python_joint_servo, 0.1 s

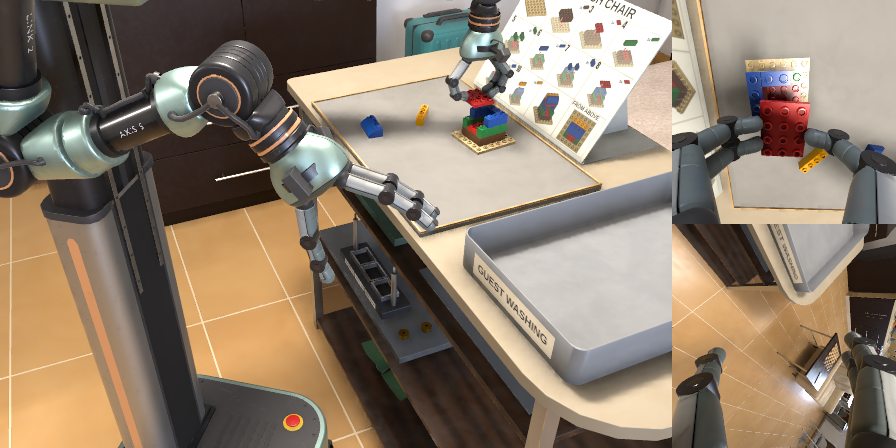R joints -23 1 139 0 -76 -4, 419 -241 243, 63 -1 -77, 77 9 63, 126, tips 0 -75 146, 12 74 147, -12 74 147. L joints 15 31 71 30 -89 27, 476 472 95, -1 -1 -100, -80 -60 1, 40, tips 0 29 130, 12 -28 131, -12 -28 131. Torso joints 933. Base. Camera 551 -833 712, -23 78 -59, 96 26 -3
right.servo_j([-0.406, 0.021, 2.422, 0.003, -1.328, -0.070])
right.gripper.move(0.126)
right.move_thumb(0.000, -0.075, 0.146)
right.move_index(0.012, 0.074, 0.147)
right.move_middle(-0.012, 0.074, 0.147)
left.servo_j([0.256, 0.547, 1.240, 0.532, -1.547, 0.469])
left.gripper.move(0.040)
left.move_thumb(0.000, 0.029, 0.130)
left.move_index(0.012, -0.028, 0.131)
left.move_middle(-0.012, -0.028, 0.131)
torso.move(0.933)
base.move(0.000, 0.000, 0.000)

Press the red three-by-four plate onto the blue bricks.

right.servo_j([-0.409, 0.021, 2.424, 0.003, -1.327, -0.070])
left.servo_j([0.341, 0.494, 1.154, 0.461, -1.542, 0.524])
left.gripper.move(0.026)
left.move_thumb(0.000, 0.020, 0.127)
left.move_index(0.012, -0.022, 0.129)
left.move_middle(-0.012, -0.022, 0.129)
